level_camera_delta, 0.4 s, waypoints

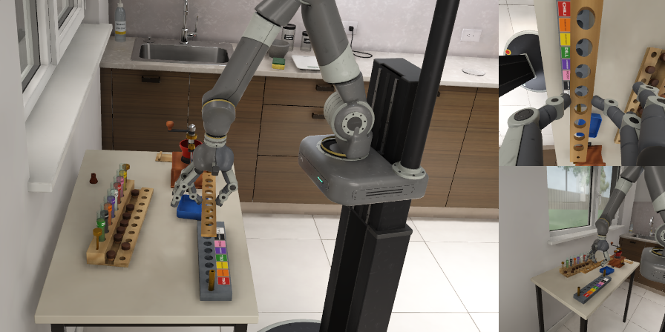R -37 885 1513, -3 100 0, -100 -3 -5, 34, tips 0 -31 175, 30 95 176, 0 26 177, -30 95 176. Base. Camera 1059, 4 45 89, 100 -9 0

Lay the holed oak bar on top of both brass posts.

R510559441499495500485t500519493i500500500m500472489r500500500 B500500500
